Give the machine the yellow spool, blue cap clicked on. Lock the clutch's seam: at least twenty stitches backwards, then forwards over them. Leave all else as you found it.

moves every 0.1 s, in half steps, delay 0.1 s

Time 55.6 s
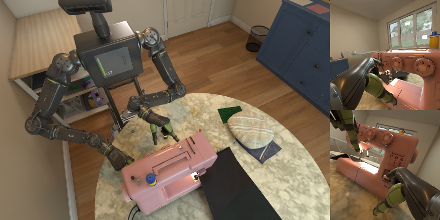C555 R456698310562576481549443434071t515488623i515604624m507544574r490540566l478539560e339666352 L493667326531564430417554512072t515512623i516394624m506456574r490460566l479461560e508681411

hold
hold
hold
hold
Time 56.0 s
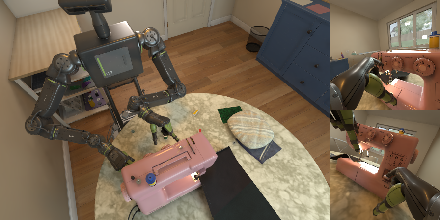C555 R456698310562576481549443434071t515488623i515604624m507544574r490540566l478539560e339666352 L493667326531564430417554512072t515512623i516394624m506456574r490460566l479461560e508681411

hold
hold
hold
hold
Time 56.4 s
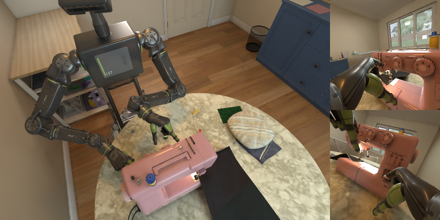C555 R456698310562576481549443434071t515488623i515604624m507544574r490540566l478539560e339666352 L493667326531564430417554512072t515512623i516394624m506456574r490460566l479461560e508681411

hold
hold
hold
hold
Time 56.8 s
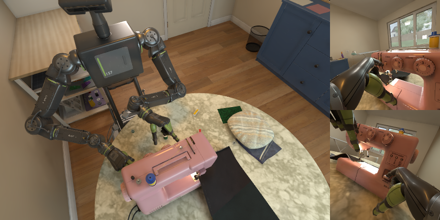C555 R456698310562576481549443434071t515488623i515604624m507544574r490540566l478539560e339666352 L493667326531564430417554512072t515512623i516394624m506456574r490460566l479461560e508681411

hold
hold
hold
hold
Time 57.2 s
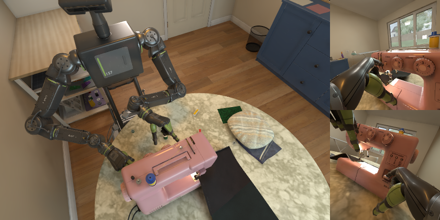C555 R456698310562576481549443434071t515488623i515604624m507544574r490540566l478539560e339666352 L493667326531564430417554512072t515512623i516394624m506456574r490460566l479461560e508681411

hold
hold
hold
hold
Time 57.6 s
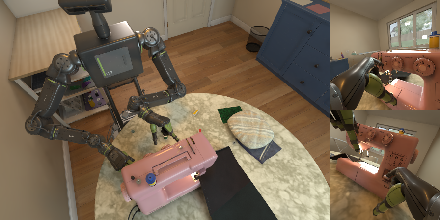C555 R456698310562576481549443434071t515488623i515604624m507544574r490540566l478539560e339666352 L493667326531564430417554512072t515512623i516394624m506456574r490460566l479461560e508681411

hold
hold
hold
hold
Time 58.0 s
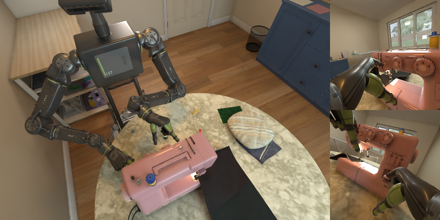C555 R456698310562576481549443434071t515488623i515604624m507544574r490540566l478539560e339666352 L493667326531564430417554512072t515512623i516394624m506456574r490460566l479461560e508681411

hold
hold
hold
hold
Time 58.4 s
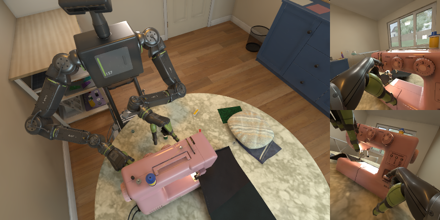C555 R456698310562576481549443434071t515488623i515604624m507544574r490540566l478539560e339666352 L493667326531564430417554512072t515512623i516394624m506456574r490460566l479461560e508681411

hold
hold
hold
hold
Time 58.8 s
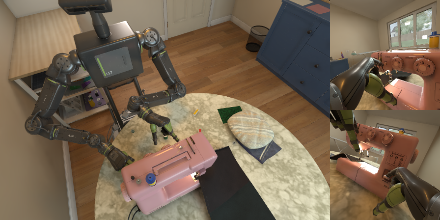C555 R456698310562576481549443434071t515488623i515604624m507544574r490540566l478539560e339666352 L493667326531564430417554512072t515512623i516394624m506456574r490460566l479461560e508681411

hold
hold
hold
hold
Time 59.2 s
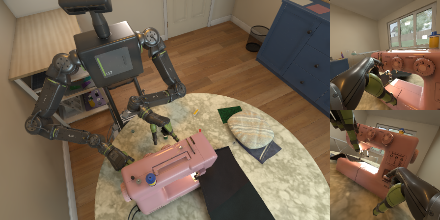C555 R456698310562576481549443434071t515488623i515604624m507544574r490540566l478539560e339666352 L493667326531564430417554512072t515512623i516394624m506456574r490460566l479461560e508681411

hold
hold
R495486512e492478491
R488466521
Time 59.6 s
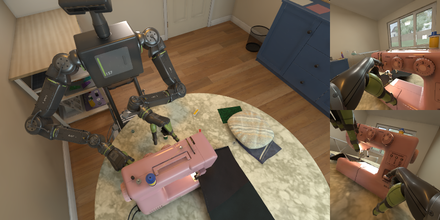C555 R455697311562576481549443434070t515488623i515601625m507544574r490540566l478539560e339665351 L493667326531564430417554513072t515512623i516394624m506456574r490460566l479461560e508681411

R471458528
R454460534
R438464537i500505499
R431472539i500512497
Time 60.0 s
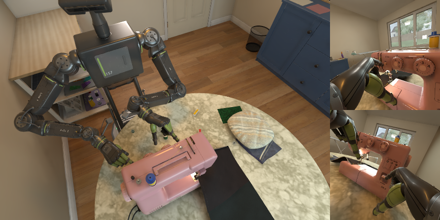C555 R446689317562577481550444434065t515488623i515593627m507544574r490540566l478539560e328658354 L493667326531564430417554513072t515512623i516394624m506456574r490460566l479461560e508681411

R431476539i501512497
R435476537i501508498
R446482531
R461488522
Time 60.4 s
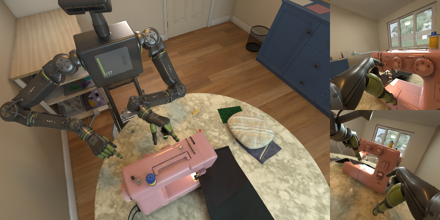C555 R431685325562577481550444434072t515488623i515606624m507544574r490540566l478539560e315649363 L493667326531564430417554513072t515512623i516394624m506456574r490460566l479461560e508681411

R481492513
hold
R500498503
hold
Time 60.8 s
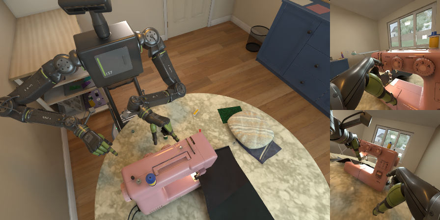C555 R429684326562577482550444434072t515488623i516606624m507544574r490540566l478539560e313647365 L493667326531564430417554513072t515512623i516394624m506456574r490460566l479461560e508681411

hold
hold
hold
hold
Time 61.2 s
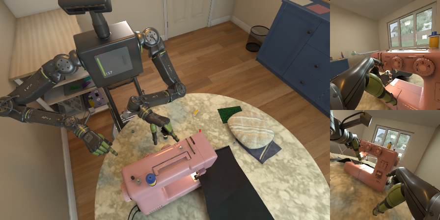C555 R429684326562577482550444434072t515488623i516606624m507544574r490540566l478539560e313647365 L493667326531564430417554512072t515512623i516394624m506456574r490460566l479461560e508681411

hold
hold
hold
hold
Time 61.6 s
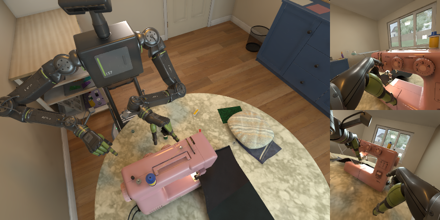C555 R429684326562577482550444434072t515488623i516606624m507544574r490540566l478539560e313647365 L493667326531564430417554513072t515512623i516394624m506456574r490460566l479461560e508681411

hold
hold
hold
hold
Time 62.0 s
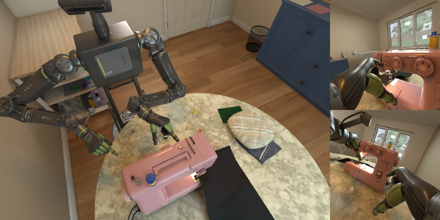C555 R429684326562577482550444434072t515488623i516606624m507544574r490540566l478539560e313647365 L493667326531564430417554513072t515512623i516394624m506456574r490460566l479461560e508681411

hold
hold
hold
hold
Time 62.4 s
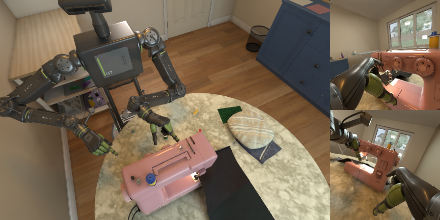C555 R429684326562577482550444434072t515488623i516606624m507544574r490540566l478539560e313647365 L493667326531564430417554513072t515512623i516394624m506456574r490460566l479461560e508681411

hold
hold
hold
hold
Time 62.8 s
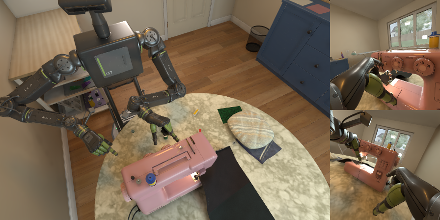C555 R429684326562577482550444434072t515488623i516606624m507544574r490540566l478539560e313647365 L493667326531564430417554513072t515512623i516394624m506456574r490460566l479461560e508681411

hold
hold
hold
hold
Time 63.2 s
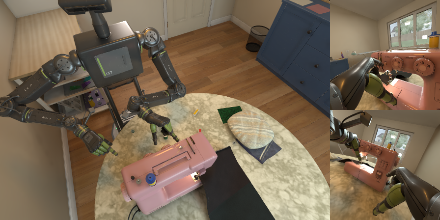C555 R429684326562577482550444434072t515488623i516606624m507544574r490540566l478539560e313647365 L493667326531564430417554513072t515512623i516394624m506456574r490460566l479461560e508681411

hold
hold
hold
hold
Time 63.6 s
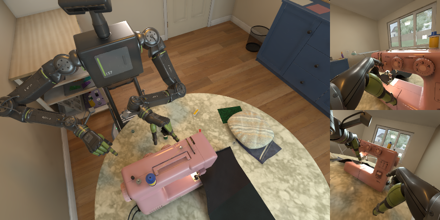C555 R429684326562577482550444434072t515488623i516606624m507544574r490540566l478539560e313647365 L493667326531564430417554512072t515512623i516394624m506456574r490460566l479461560e508681411

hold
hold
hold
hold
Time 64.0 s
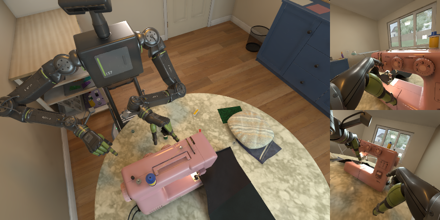C555 R429684326562577482550444434072t515488623i516606624m507544574r490540566l478539560e313647365 L493667326531564430417554512072t515512623i516394624m506456574r490460566l479461560e508681411

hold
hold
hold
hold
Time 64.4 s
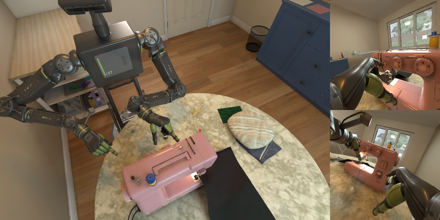C555 R429684326562577482550444434072t515488623i516606624m507544574r490540566l478539560e313647365 L493667326531564430417554512072t515512623i516394624m506456574r490460566l479461560e508681411

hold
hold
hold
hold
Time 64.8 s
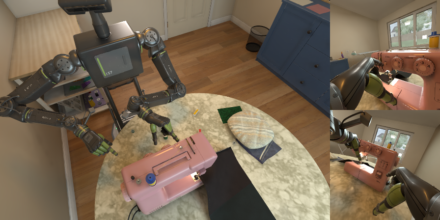C555 R429684326562577482550444434072t515488623i516606624m507544574r490540566l478539560e313647365 L493667326531564430417554512072t515512623i516394624m506456574r490460566l479461560e508681411

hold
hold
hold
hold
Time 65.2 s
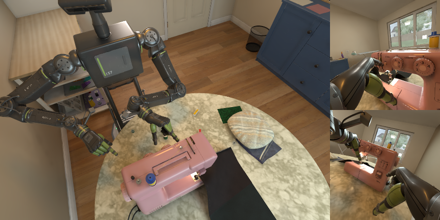C555 R429684326562577482550444434072t515488623i516606624m507544574r490540566l478539560e313647365 L493667326531564430417554513072t515512623i516394624m506456574r490460566l479461560e508681411

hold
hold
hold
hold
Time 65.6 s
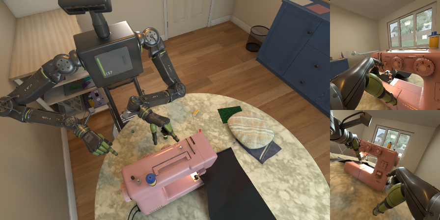C555 R429684326562577482550444434072t515488623i516606624m507544574r490540566l478539560e313647365 L493667326531564430417554513072t515512623i516394624m506456574r490460566l479461560e508681411

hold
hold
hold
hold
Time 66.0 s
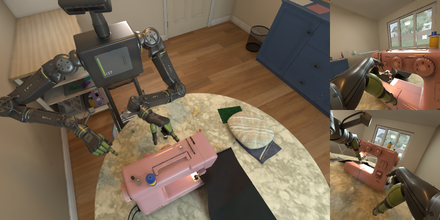C555 R429684326562577482550444434072t515488623i516606624m507544574r490540566l478539560e313647365 L493667326531564430417554512072t515512623i516394624m506456574r490460566l479461560e508681411

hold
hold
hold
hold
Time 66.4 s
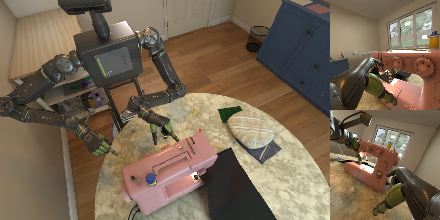C555 R429684326562577482550444434072t515488623i516606624m507544574r490540566l478539560e313647365 L493667326531564430417554512072t515512623i516394624m506456574r490460566l479461560e508681411

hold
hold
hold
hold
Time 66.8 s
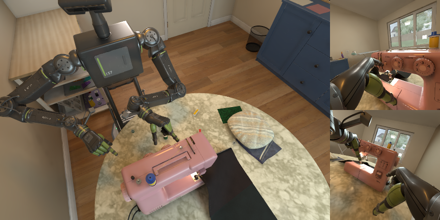C555 R429684326562577482550444434072t515488623i516606624m507544574r490540566l478539560e313647365 L493667326531564430417554512072t515512623i516394624m506456574r490460566l479461560e508681411

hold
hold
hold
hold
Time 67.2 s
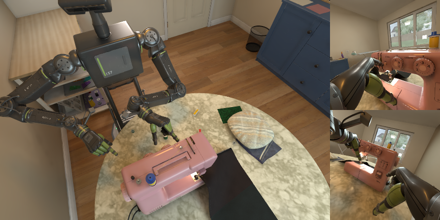C555 R429684326562577482550444434072t515488623i516606624m507544574r490540566l478539560e313647365 L493667326531564430417554512072t515512623i516394624m506456574r490460566l479461560e508681411

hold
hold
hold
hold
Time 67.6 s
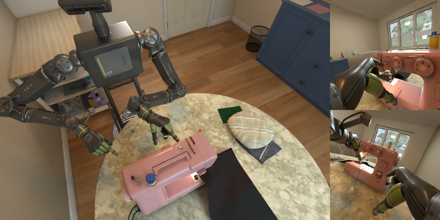C555 R429684326562577482550444434072t515488623i516606624m507544574r490540566l478539560e313647365 L493667326531564430417554512072t515512623i516394624m506456574r490460566l479461560e508681411

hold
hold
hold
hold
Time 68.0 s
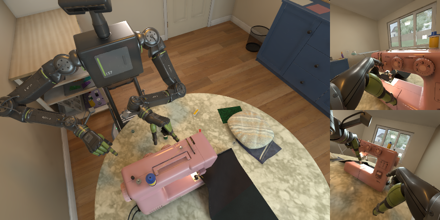C555 R429684326562577482550444434072t515488623i516606624m507544574r490540566l478539560e313647365 L493667326531564430417554512072t515512623i516394624m506456574r490460566l479461560e508681411

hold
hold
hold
L496502502
